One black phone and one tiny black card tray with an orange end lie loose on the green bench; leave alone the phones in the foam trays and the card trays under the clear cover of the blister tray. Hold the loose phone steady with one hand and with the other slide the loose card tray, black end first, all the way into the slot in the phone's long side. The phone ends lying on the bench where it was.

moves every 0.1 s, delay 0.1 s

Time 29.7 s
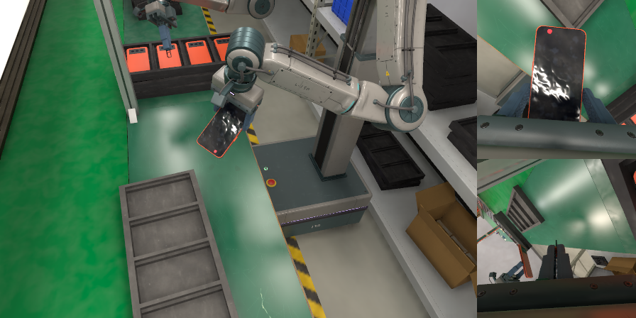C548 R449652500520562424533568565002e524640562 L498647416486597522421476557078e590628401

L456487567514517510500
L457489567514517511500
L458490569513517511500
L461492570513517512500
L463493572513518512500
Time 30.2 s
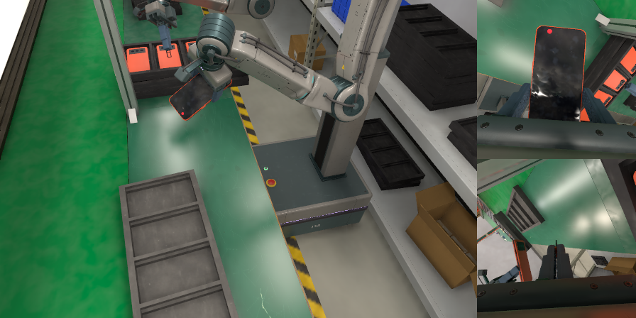C548 R449652500520562424533568565002e524640562 L481643442482588544440455566078e569640426

L469498572513518511500
L475506571512519509500
L484522564510517507500
L491537555508515505500
L497544544506511503500
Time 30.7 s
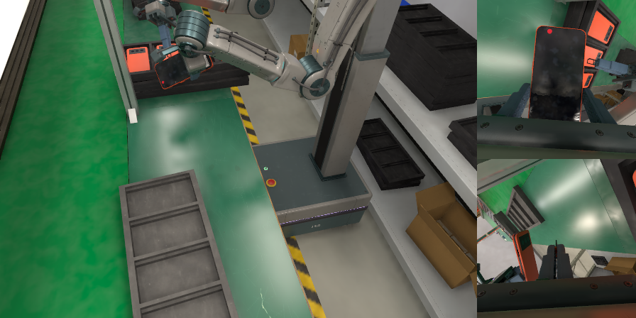C548 R449652500520562424533568565002e524640562 L468645469484577562465437569078e556643453

L499541536504508503500
L499528528503505502500
L499514523502503502500
L499504516501502501500
hold
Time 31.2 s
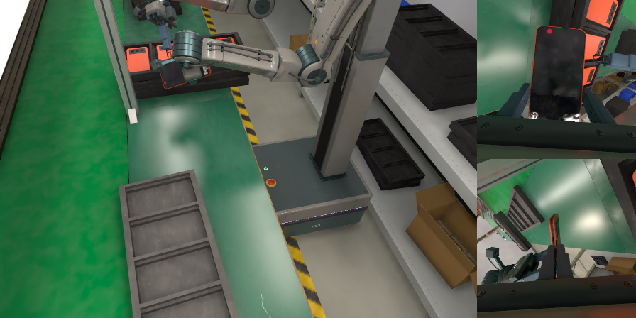C548 R449652500520562424533568565002e524640562 L467659484489572568475431568078e558644467

hold
hold
hold
hold
hold
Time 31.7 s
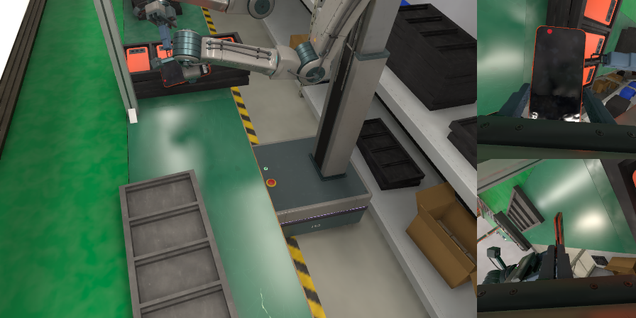C548 R449652500520562424533568565002e524640562 L466659486489572568476431569078e557644469

hold
L502498499
hold
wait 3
R502502498499500501500
R504505496
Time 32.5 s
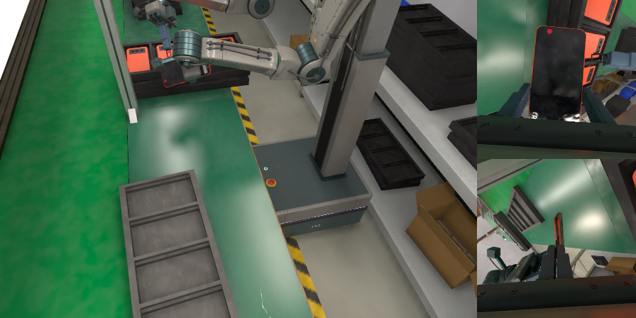C548 R449652500520562424533568565002e524640562 L467659486489572568476431569078e558644469

R504506495
R504505495
R502502496
R502500497
R501499498
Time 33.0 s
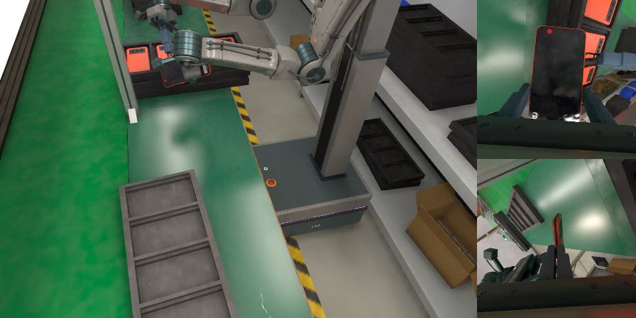C548 R450654498520562424533569564002e525641561 L467659486489572568476431569078e558644469

R502500498
hold
R502501500
hold
hold
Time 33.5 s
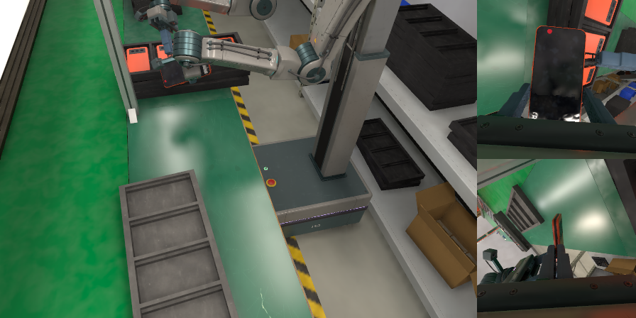C548 R450655498520562424533569564002e525641560 L467660486489572568476431569078e558644469

R502500501
R502500501500499500500
R503499500502498500500
R503498499505497500500
R503497498507497500500
R502497497508497499500
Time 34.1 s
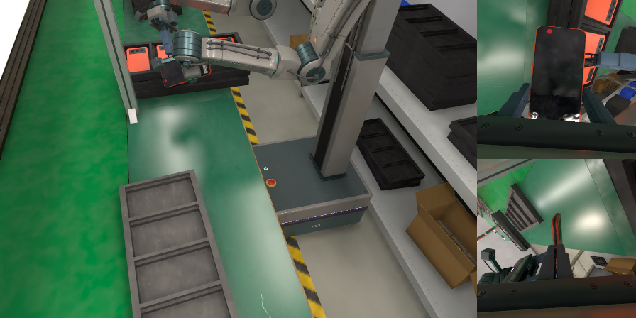C548 R450655498521563425532568566002e525640560 L467659486490572568476431569078e557644469

R502498497
R502499497504498499500
R502500497
R502501498
hold
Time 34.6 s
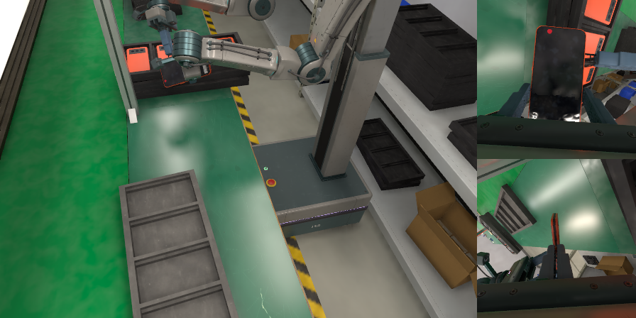C548 R451655497523568431531562572002e523639556 L467659486490572569476431569078e558644469

R501500499
hold
hold
hold
hold
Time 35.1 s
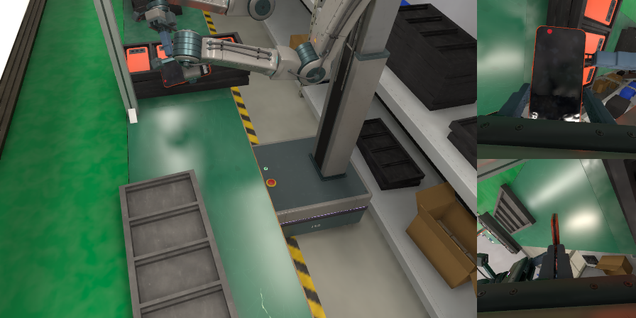C548 R451655496524568431530562572002e523639555 L467659486489572569476431569078e558644469

hold
R502498500
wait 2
R502500497
R502503496
R503504494
R503505494
R503504494
R503503495500500500510
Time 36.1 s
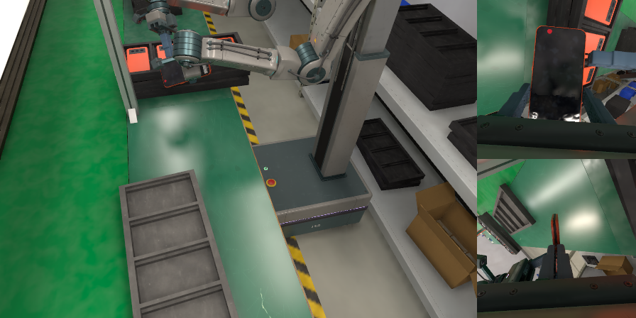C548 R451657495524568431531562572002e524639554 L467659486489572568476431569078e558644469

hold
hold
hold
R501499501
R500496504
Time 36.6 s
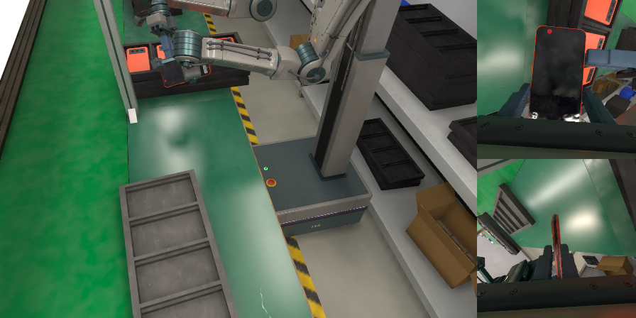C548 R452658493524568431531562572012e525639553 L467659486489572568476431569078e558644469

R499493507
R500494510
R502499511
R503503507
R504505502
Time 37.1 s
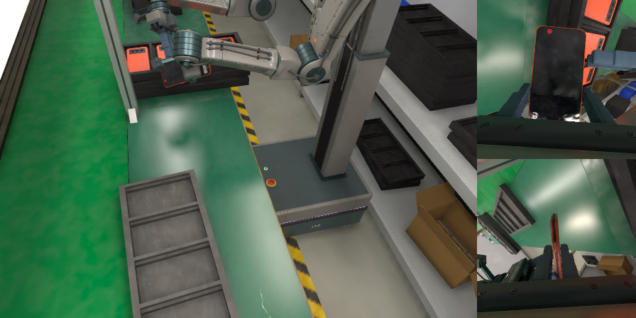C548 R451657496524568431531562572012e524639555 L467659486489572569476431569078e558644469

R503505498
R503505495
R503505494
R503505494
R503505495
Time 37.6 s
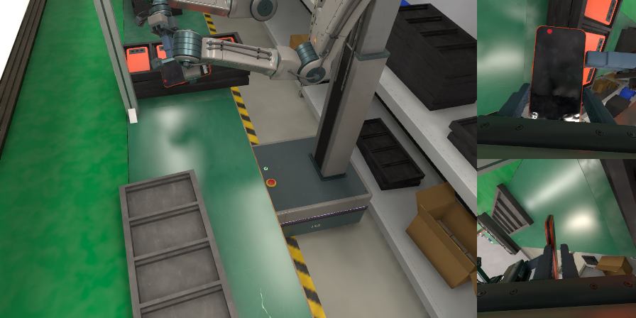C548 R452659495524568431531562572012e525639555 L467659486489572568476431569078e558644469

R504505495
L500497502
hold
hold
hold
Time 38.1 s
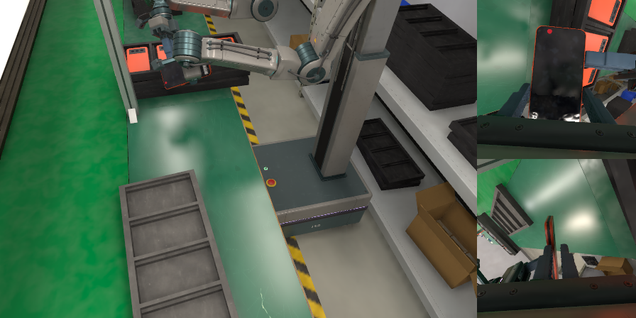C548 R452661494524568431531562572012e526639554 L467660485490573567475433570078e558644469

R502497501
R500492506
R498487512
R496483516
R496485514
hold
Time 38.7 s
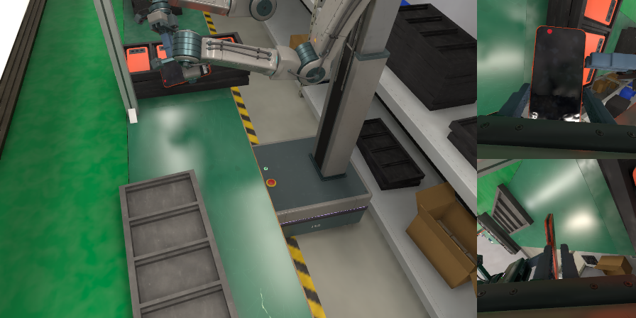C548 R451657498524569431531562572012e525640556 L466659486489572569476431569078e557644469

hold
hold
hold
R501496502500500501505 L503494491500499500500
R500494504499500501519 L504489483499497499500
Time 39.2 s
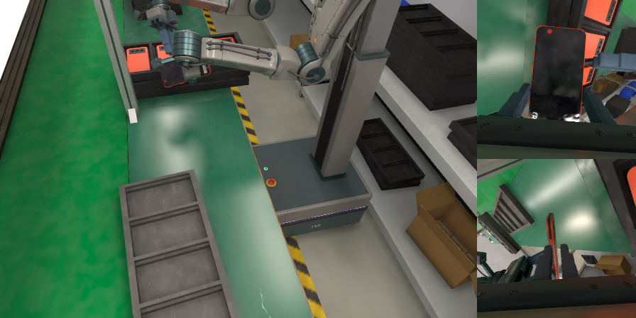C548 R451656499524568431531562572012e524639558 L466660486489572569476431569078e557644469

R499490507 L504475475498495499500
R499487509500500500532 L504462470497494498500
R498483511 L505455461495490498500
R497481512500500500522 L507457451493486497500
R497481513 L514469441491483495500
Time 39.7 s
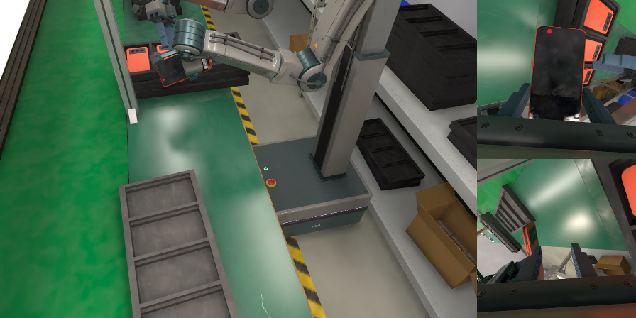C548 R450652502523568431530563572044e522639560 L467650476486575565470434569078e557644460

R497481513500500500503 L521482434490482493500
R497482511 L529493431489482491500
R498484510 L535498431488482489500
R499487508 L539501432488483489500
R499491507 L542502434487483489500
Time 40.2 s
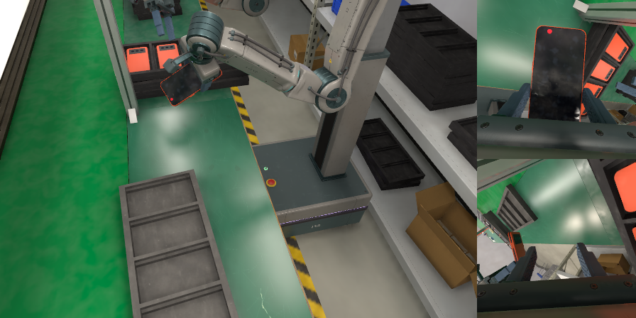C548 R448645506523568431530562572060e519639564 L477643449480585548445450567078e564642436

R500494504 L544504435487483489500
L545505436486483490500
L545508436486483490500
L544509436486484491500
L543513435486484492500
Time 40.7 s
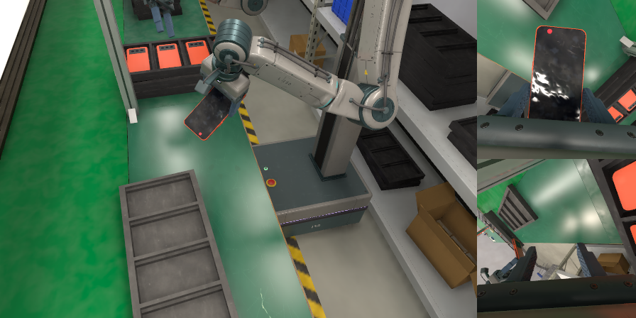C548 R448643507523568431530562572060e518638565 L494646422485595528424471558078e582634410

L540516435486484493500
L536520435486484495500
L532523435485484496500
L528527434485485498500
R500499502 L525530434485486499500
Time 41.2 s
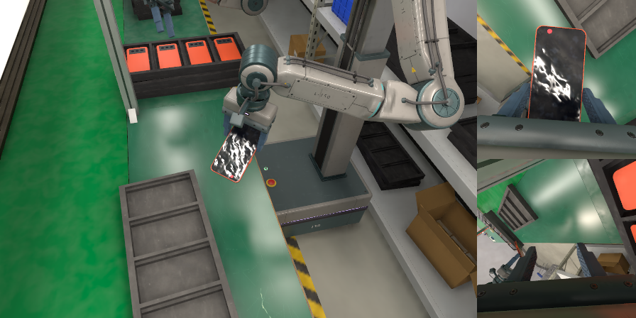C548 R448643507523568431530562572060e518638565 L508655396489599507411487544078e602616389

L523532434485487499500
L521534435485487500500
L520536436485488500500
L520537437485489501500
L520538437485490501500
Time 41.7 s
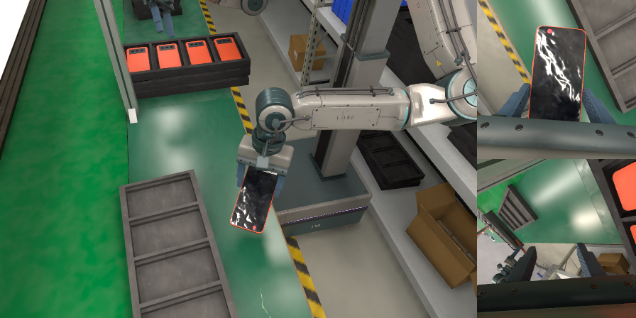C548 R448644507523568431530562572060e518638565 L517669370491598485404495529078e612607383

L519539438485490501500
L517542440485490501500
L515544444486491501500
L511544454488493500500
L508541466491495500500
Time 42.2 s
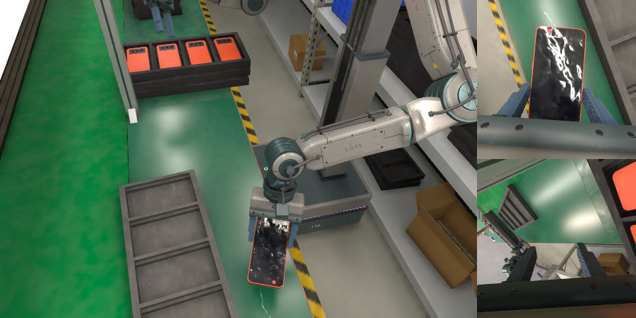C548 R448643507523568431530562572060e518638565 L523684348493594467402498517078e613610387

L507534481493497500500
L506526492
L505518499
L503512502
L501507501
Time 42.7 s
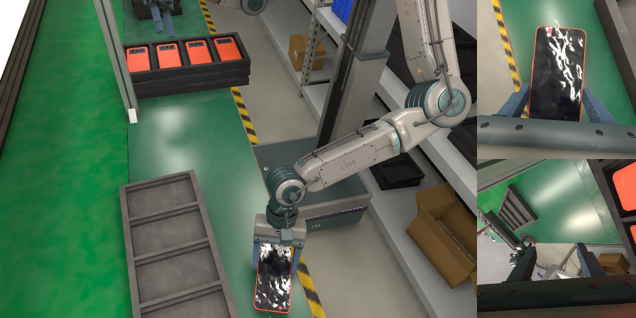C548 R448644507523568431530562572060e518638565 L526698338494591459401499513078e609619394

L500504501
L500502501
hold
L501499502
hold
hold
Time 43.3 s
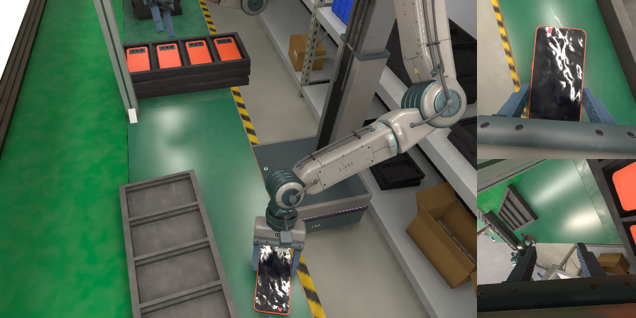C548 R448644508523568431530562572060e518638565 L526700338494591459401500513078e608620395

hold
hold
R501499502
hold
hold
L501500501500500500520
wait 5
